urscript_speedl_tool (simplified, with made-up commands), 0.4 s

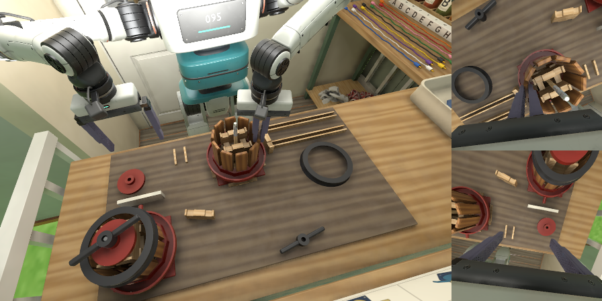R -277 445 329, 0 100 0, -97 0 -26, 128. L 74 501 367, 0 100 0, -100 0 7, 10. Base. Camera 664, -4 84 54, 100 5 0

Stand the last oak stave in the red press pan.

right: speedl(in_tool([0.000, 0.000, 0.000, 0.00, 0.00, 0.00]), a=5)
right: rq_move(0)
left: speedl(in_tool([0.000, 0.000, 0.000, 0.01, 0.00, 0.00]), a=5)
left: rq_move(206)
set_base([0.000, 0.000, 0.000])
